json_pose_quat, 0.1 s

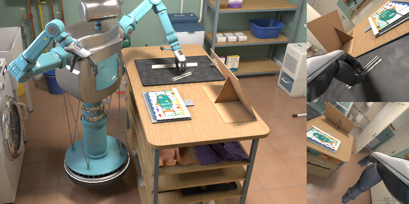R 360 -400 363, 0 0 -100, 92 38 0, 96, tips 15 -12 123, 21 106 124, 4 106 125. L 399 441 45, 5 -2 -100, -94 33 -5, 14, tips 15 -32 124, 24 -61 126, 6 -61 125. Base. Camera 1395 -1398 1050, -47 72 -52, 83 56 2
{"right": {"position": [0.360, -0.400, 0.363], "rotation": [0.000, 0.555, 0.832, -0.001], "gripper": 0.096, "thumb": [0.015, -0.012, 0.123], "index": [0.021, 0.106, 0.124], "middle": [0.004, 0.106, 0.125]}, "left": {"position": [0.399, 0.441, 0.045], "rotation": [0.013, -0.578, 0.816, -0.020], "gripper": 0.014, "thumb": [0.015, -0.032, 0.124], "index": [0.024, -0.061, 0.126], "middle": [0.006, -0.061, 0.125]}, "base": [0.000, 0.000, 0.000]}

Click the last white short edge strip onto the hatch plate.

{"left": {"position": [0.400, 0.438, 0.045], "gripper": 0.022, "thumb": [0.015, -0.026, 0.124], "index": [0.024, -0.066, 0.126], "middle": [0.007, -0.066, 0.125]}}
